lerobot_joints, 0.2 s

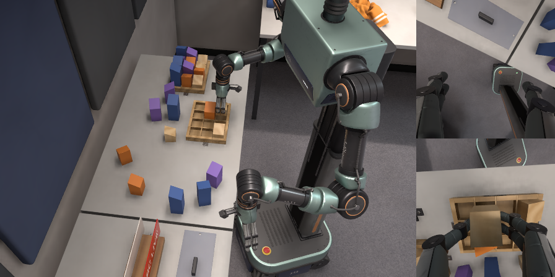R joints -25 21 119 19 -92 -57, 284 -309 96, 0 -1 -100, 38 92 0, 42, tips 0 -30 145, 12 29 147, -12 29 147. L joints 2 30 116 33 -114 104, 404 341 222, 0 0 -100, 0 -100 0, 126, tips 0 75 145, 12 -74 147, -12 -74 147. Torso joints 930. Base. Camera 664 884 1365, -16 -62 -77, -97 26 0
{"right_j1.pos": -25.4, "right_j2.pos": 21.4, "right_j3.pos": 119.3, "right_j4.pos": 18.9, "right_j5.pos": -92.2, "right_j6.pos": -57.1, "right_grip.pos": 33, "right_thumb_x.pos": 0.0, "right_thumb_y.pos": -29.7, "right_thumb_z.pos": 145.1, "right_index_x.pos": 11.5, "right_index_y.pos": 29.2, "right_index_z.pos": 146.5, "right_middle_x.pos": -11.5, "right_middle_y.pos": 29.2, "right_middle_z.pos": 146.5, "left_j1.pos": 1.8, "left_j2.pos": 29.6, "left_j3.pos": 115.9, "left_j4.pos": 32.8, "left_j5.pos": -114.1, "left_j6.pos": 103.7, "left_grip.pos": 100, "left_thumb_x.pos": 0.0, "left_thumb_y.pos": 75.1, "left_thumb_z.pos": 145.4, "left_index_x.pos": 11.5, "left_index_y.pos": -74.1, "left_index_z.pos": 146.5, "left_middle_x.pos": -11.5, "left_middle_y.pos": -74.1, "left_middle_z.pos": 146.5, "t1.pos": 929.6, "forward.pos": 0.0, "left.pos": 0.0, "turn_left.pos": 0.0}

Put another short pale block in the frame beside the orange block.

{"right_j1.pos": -25.2, "right_j2.pos": 19.2, "right_j3.pos": 115.6, "right_j4.pos": 16.9, "right_j5.pos": -89.0, "right_j6.pos": -59.2, "right_grip.pos": 22, "right_thumb_x.pos": 0.0, "right_thumb_y.pos": -3.7, "right_thumb_z.pos": 136.1, "right_index_x.pos": 11.5, "right_index_y.pos": 7.6, "right_index_z.pos": 140.6, "right_middle_x.pos": -11.5, "right_middle_y.pos": 7.6, "right_middle_z.pos": 140.6, "left_j1.pos": 1.8, "left_j2.pos": 29.6, "left_j3.pos": 115.9, "left_j4.pos": 32.8, "left_j5.pos": -114.1, "left_j6.pos": 103.7, "left_grip.pos": 100, "left_thumb_x.pos": 0.0, "left_thumb_y.pos": 75.2, "left_thumb_z.pos": 145.4, "left_index_x.pos": 11.5, "left_index_y.pos": -74.1, "left_index_z.pos": 146.5, "left_middle_x.pos": -11.5, "left_middle_y.pos": -74.1, "left_middle_z.pos": 146.5, "t1.pos": 929.6, "forward.pos": 0.0, "left.pos": -0.1, "turn_left.pos": 0.0}
